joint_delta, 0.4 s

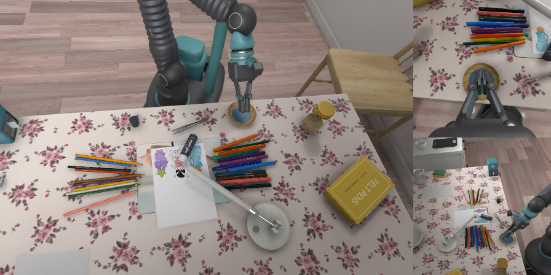R joints -65 -23 116 154 -53 42, 301 321 44, 56 36 -75, 54 -84 0, 2. Torso joints 90. Camera 736 269 616, -46 -4 -89, -29 95 12

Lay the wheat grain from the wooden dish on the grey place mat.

R501501489503493494498
